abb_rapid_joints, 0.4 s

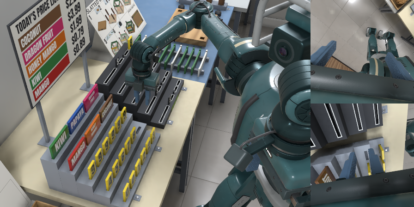R joints 112 86 -116 123 -91 86 -23, 340 -375 154, 0 -1 -100, -86 50 0, 28. L joints 13 143 22 95 -30 111 -158, 268 318 543, 0 0 -100, 0 -100 0, 110. Torso joints 422. Base. Camera 516 598 1025, -17 -73 -67, -98 21 1
T_ROB_R: MoveAbsJ [111.9,86.2,-115.8,123.3,-91.1,86.3,-22.9], vmax, fine, tool0;
T_ROB_R: g_MoveTo 28.1;
T_ROB_L: MoveAbsJ [13.2,142.9,21.7,94.9,-29.7,111.1,-158.3], vmax, fine, tool0;
T_ROB_L: g_MoveTo 110.0;
Set_torso [422.2];
Set_base [0.0,0.0,0.0];

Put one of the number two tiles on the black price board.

T_ROB_R: MoveAbsJ [109.3,70.3,-121.9,128.3,-93.4,75.3,-3.2], vmax, fine, tool0;
Set_base [-0.1,0.0,0.0];
